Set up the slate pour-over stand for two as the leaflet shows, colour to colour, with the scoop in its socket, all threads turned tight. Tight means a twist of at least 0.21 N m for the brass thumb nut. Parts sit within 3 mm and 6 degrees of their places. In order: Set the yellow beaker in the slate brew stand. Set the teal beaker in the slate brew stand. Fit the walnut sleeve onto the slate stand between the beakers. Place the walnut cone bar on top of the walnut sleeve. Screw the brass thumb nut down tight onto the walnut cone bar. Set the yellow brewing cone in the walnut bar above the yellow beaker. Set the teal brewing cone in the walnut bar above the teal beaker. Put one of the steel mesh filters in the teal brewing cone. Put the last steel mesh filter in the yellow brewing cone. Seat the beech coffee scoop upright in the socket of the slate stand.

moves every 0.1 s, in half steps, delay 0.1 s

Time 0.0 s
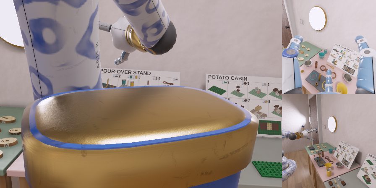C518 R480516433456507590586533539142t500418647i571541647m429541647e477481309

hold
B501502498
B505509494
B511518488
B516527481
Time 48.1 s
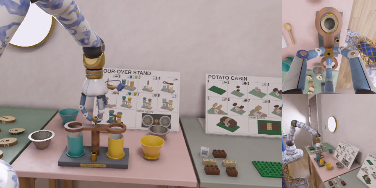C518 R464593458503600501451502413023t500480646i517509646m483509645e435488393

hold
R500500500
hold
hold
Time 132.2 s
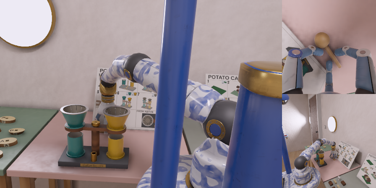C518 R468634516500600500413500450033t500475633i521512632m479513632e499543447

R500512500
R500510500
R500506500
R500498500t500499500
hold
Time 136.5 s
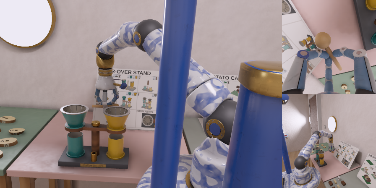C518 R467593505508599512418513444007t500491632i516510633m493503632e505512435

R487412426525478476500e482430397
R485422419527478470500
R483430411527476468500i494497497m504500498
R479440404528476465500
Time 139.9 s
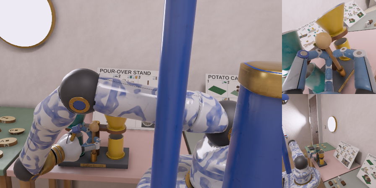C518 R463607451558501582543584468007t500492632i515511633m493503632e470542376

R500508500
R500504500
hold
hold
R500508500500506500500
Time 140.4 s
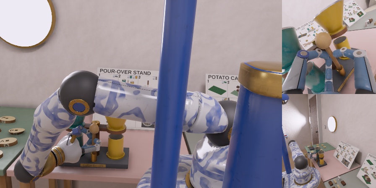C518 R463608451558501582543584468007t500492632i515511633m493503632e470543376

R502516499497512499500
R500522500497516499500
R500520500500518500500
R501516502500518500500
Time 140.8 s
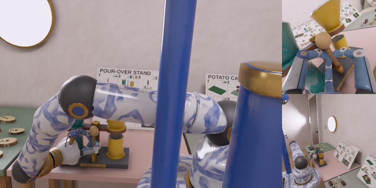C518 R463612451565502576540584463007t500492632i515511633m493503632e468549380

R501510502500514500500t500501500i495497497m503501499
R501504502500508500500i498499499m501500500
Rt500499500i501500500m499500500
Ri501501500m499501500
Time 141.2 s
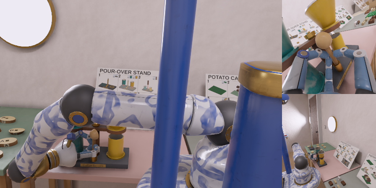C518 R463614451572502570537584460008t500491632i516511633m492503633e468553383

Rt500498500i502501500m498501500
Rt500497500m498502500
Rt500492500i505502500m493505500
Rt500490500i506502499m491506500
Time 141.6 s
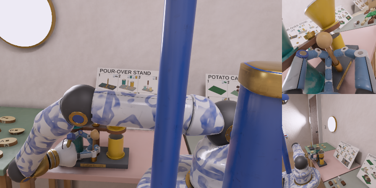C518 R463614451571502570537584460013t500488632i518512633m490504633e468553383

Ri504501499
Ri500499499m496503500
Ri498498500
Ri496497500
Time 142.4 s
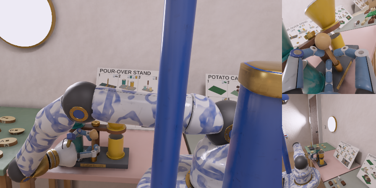C518 R463614451570503571537584461028t500478632i520511632m481511633e468549386

R501500495493456511500
R502500496491448512500
R504500495493446511500
R503500494493446508500
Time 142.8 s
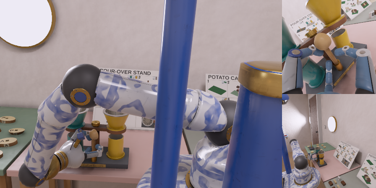C518 R463614451538512592543585471032t500476632i521512633m479512633e472535375

R501500495496446505500
R502500496498444501500
R503498498500444500500e513480474
R503498498500444500500e508486493
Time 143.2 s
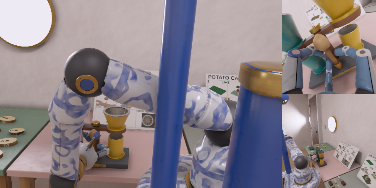C518 R462614451503513599550586487032t500476632i521512633m479512633e476529367

R502500499500444500500e502496499
R501500497500446500500
R503500498500452500500
R503500498500462500500
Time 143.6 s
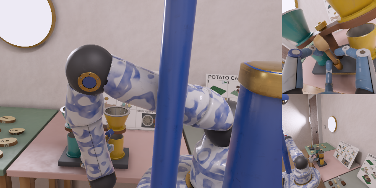C518 R461614450464514592551586507032t500476632i521512633m479512633e475530366

R502500499498478501500
hold
hold
hold
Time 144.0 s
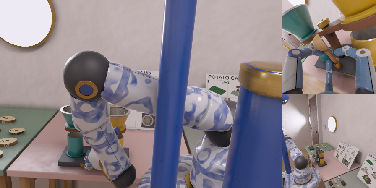C518 R461615449452515586550586513032t500476632i521512633m479512633e475531367

hold
R499500503t500502500i498499500m502499500
R500500504t500503500i497499499m503499499
Ri498499500m502499500
Rt500504500i496498500m504498500
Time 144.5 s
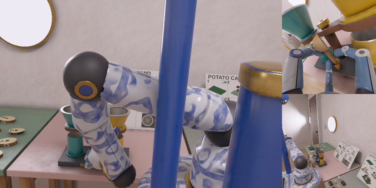C518 R461615450452514587550586513027t500479632i519511632m481511632e474532367

Rm504498500
Rt500503500i496498500m504497500
Rt500503500i496497500m504497500
Rt500503500i496497500m504497500
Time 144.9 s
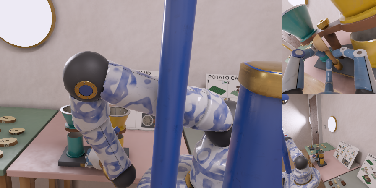C518 R461615450452514587550586513019t500482632i515509633m485508633e474532367

Rt500504500i500499500
Rt500500499i498499498m502500498
Ri497498497m502500498
R500498500500502500500i496498497
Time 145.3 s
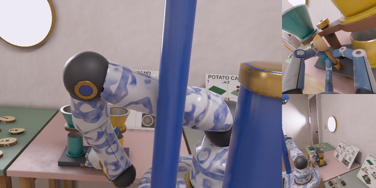C518 R461615450452514587550586513016t500484632i515508632m487507632e474532367

R498498501502514499500m501501500
R498498501503530501500i497499499
R498500501500544500500
R497500502500552500500
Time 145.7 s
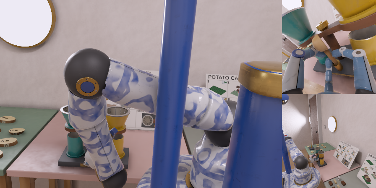C518 R462614451470513594551586504016t500483632i515508632m487507632e476529366

R497500502500556500500
R497500499498558501500m501500499
R498500501498556501500
R498500504499556498500
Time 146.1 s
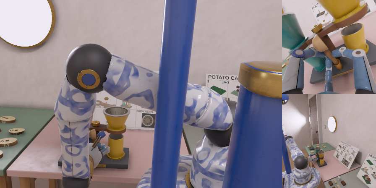C518 R462614451510514599548586483016t500483632i515508632m487507631e475529371

R498500504499556498500
R499500503500556500500
R500500504500556500500
R500498504500554500500
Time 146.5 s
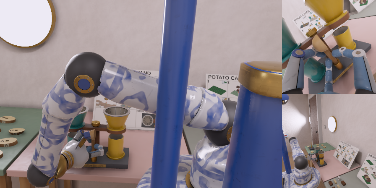C518 R463614451553514583536586463016t500483632i515508633m487507631e471536381

R500498504500546500500
R502500503500536500500i498499499
R501500502500520500500i499500500
R501498502502508499500t500499500i501500500m499500500
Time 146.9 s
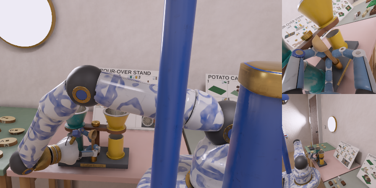C518 R464615451570515570527585455016t500483632i515508633m487507631e470543389

Rt500498500i501501500m499501500
Rt500497500i502501500m498501500
Rt500497500i502501500m497502500
Ri502501500
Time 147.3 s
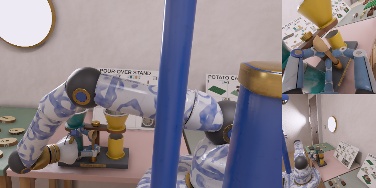C518 R464614451570514570527586456021t500480632i517509633m485507631e470544389

Rm497502501
R500500500500496500500t500499501i502501500m497503501
R500500500500484500500t500497501i503502500m496503501
R501500497500468500500
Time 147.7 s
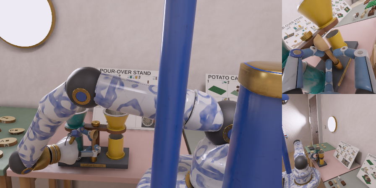C518 R464614451567514573529586457027t500478632i519511633m482510632e470543388

R500498496500456500500
R501498497500448500500
R501500497500446500500m499501500
R502500496498444501500
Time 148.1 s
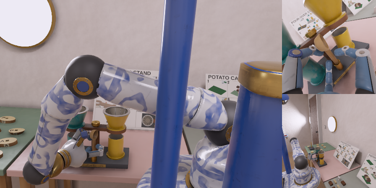C518 R463614451537513592542586471031t500476633i521512633m480512632e472533378

R502500496498444501500
R502500496500444500500
R502498496500446500500
R502500496500446500500e508494470
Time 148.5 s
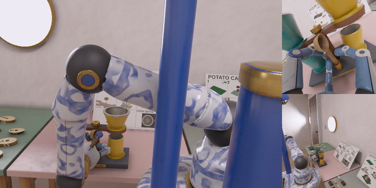C518 R462614451497514599551586490032t500476633i521512633m479512632e476528368

R503500498500446500500e501502490
R502500499500446500500
R502500499498452501500
R503500498498462501500
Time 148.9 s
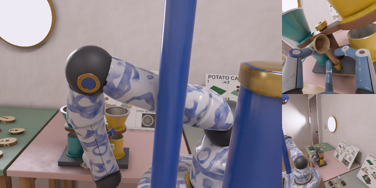C518 R462614450457515589551586510032t500476633i521512633m479512632e475530367

R502500499501478502500
hold
hold
hold
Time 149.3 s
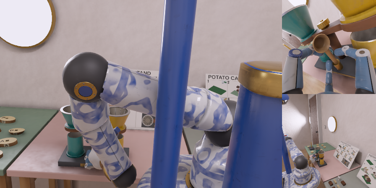C518 R461614450451514586549586514032t500476633i521512633m479512632e474532367

hold
Rt500501500i498499499m501499500
R501500502t500503499i496498498m503498499
Rt500505500i495497500m504497500
Rm505497500
Rt500503501i496498501
Rt500503500i496497500m504498500
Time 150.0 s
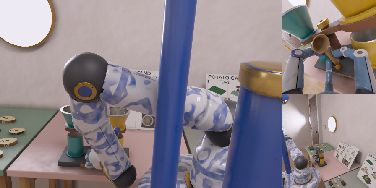C518 R461615450451514586549586514021t500481632i516509633m483509632e474532367

Rt500504500i496498500m504498500
Rt500502499i500500499m501499500
Ri496498497m502499498
hold
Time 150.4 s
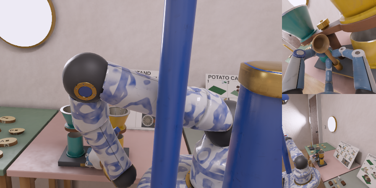C518 R461615450451514586549586514017t500483632i515509633m486508632e474532367

R500500500500508500500t500501499i495497497m503499498
R500500500500522500500i496497498m503500499
R498498501500536500500
R498498501500546500500
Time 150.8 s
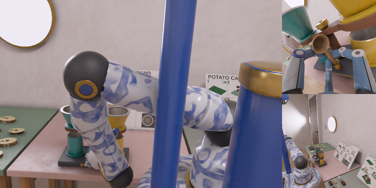C518 R462614450461513591550586509016t500484632i514508633m486507632e475530367

R496500500500552500500
R496500500499552498500i496498498
R498500501499554498500
R499500503498554501500
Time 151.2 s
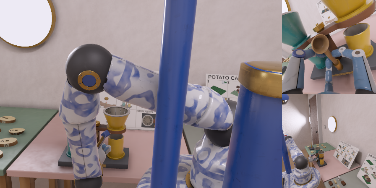C518 R462614451497513599551586490016t500484632i514508633m487507632e475528370

R499500503500552500500
R498500504500552500500
R498500504500552500500
R500498504500552500500
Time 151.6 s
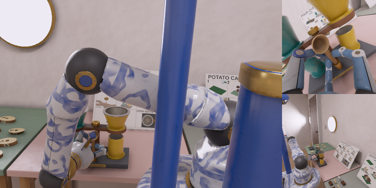C518 R463615451535514593542586471015t500484632i514508633m487507632e472534379

R501498502500548500500
R501500502500540500500
R501500502500526500500
hold
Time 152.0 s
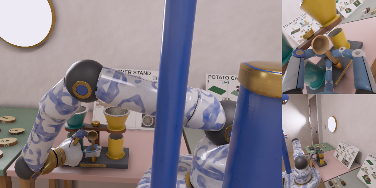C518 R464615451563514577531586459015t500484632i514508633m487507632e470541387

R501498502
hold
hold
hold
R503500501499500503500
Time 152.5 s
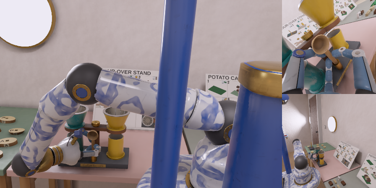C518 R464614451564514575530586458015t500484632i514508633m487507632e470541387

R503500501499500505500i497498499m501500500
Ri499499500
R500498500t500499500i501500500m499500500
Rt500498500i501501500m499501500
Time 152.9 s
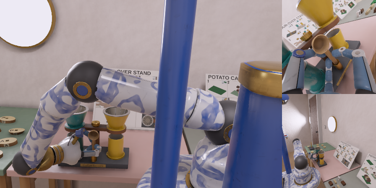C518 R464614451564516575528586458016t500483632i515508634m487507632e470540387

Rt500497500i501501499m498502500
Rt500497500i502501499m497502500
Rt500495500i505503499m495503500
Rm495503500
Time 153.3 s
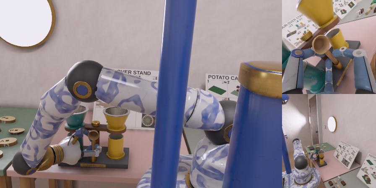C518 R464614451564516575528586458021t500480632i517509633m484509632e470540387

Rm496503501
hold
hold
hold
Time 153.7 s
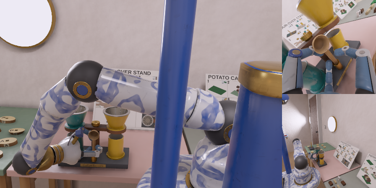C518 R464614451564516575528586458031t500477632i521512633m480512632e470540387

Rt500500501
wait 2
R487496486t500497500i502501500m498501500
R476490470
R461478453t500492500i507504500m493504500
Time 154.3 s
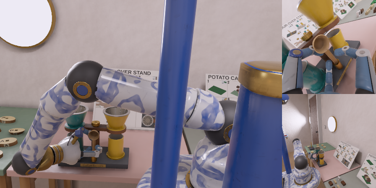C518 R462614449564516575528586458033t500475633i521512633m479512633e470540386

R451466443t500490504i509505504m491505504
R450454441
R455448447
R467456459m498501501
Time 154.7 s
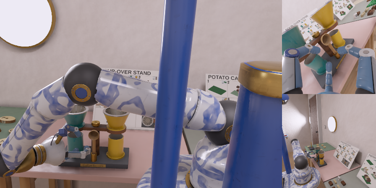C518 R452606437564517575528586457052t500465636i530517636m471517636e470539381

R478470474
R490484487
R498494497
hold
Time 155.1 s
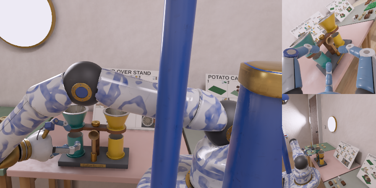C518 R448600432564517575528586457054t500465637i531517637m470517636e471539379

hold
hold
hold
hold
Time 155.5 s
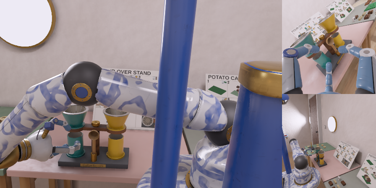C518 R448600432564516575528586458054t500465637i531517637m470517636e471539379

hold
hold
hold
hold
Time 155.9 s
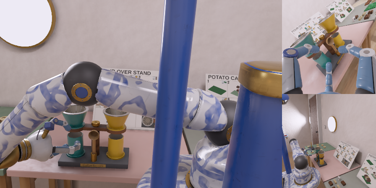C518 R448600432564516575528586458054t500465637i531517637m470517636e471539379

done
